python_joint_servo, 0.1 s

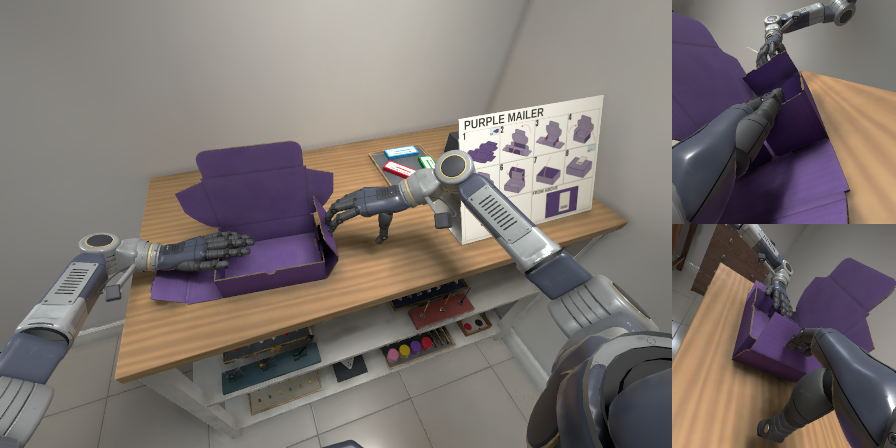R joints 54 61 -70 79 105 -73 -62, 522 -161 87, 8 32 -94, 24 91 33, 96, tips 15 -6 123, 21 107 120, 4 115 119, -13 114 117, -29 111 97. L joints 36 57 -65 38 122 -88 -93, 540 148 1, -11 -56 -82, -10 83 -55, 28, tips 55 -104 74, 27 -142 99, 4 -153 102, -18 -145 98, -39 -122 86. Torso joints 529. Base. Head -13 46. Camera 109 -19 572, 68 -15 -72, -22 -98 0
right.servo_j([0.940, 1.056, -1.217, 1.371, 1.836, -1.269, -1.090])
right.gripper.move(0.096)
right.move_thumb(0.015, -0.006, 0.123)
right.move_index(0.021, 0.107, 0.120)
right.move_middle(0.004, 0.115, 0.119)
right.move_ring(-0.013, 0.114, 0.117)
right.move_little(-0.029, 0.111, 0.097)
left.servo_j([0.623, 0.997, -1.142, 0.657, 2.134, -1.544, -1.631])
left.gripper.move(0.028)
left.move_thumb(0.055, -0.104, 0.074)
left.move_index(0.027, -0.142, 0.099)
left.move_middle(0.004, -0.153, 0.102)
left.move_ring(-0.018, -0.145, 0.098)
left.move_little(-0.039, -0.122, 0.086)
torso.move(0.529)
base.move(0.000, 0.000, 0.000)
head.move(-0.224, 0.805)

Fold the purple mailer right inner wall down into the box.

right.servo_j([0.870, 1.067, -1.194, 1.332, 1.859, -1.282, -1.110])
right.move_thumb(0.015, 0.001, 0.124)
right.move_index(0.021, 0.104, 0.122)
right.move_middle(0.004, 0.111, 0.121)
right.move_ring(-0.013, 0.110, 0.119)
right.move_little(-0.029, 0.108, 0.099)
left.servo_j([0.603, 0.993, -1.150, 0.617, 2.126, -1.549, -1.627])
left.gripper.move(0.031)
left.move_thumb(0.056, -0.102, 0.077)
left.move_index(0.026, -0.144, 0.096)
left.move_little(-0.041, -0.117, 0.091)
torso.move(0.528)
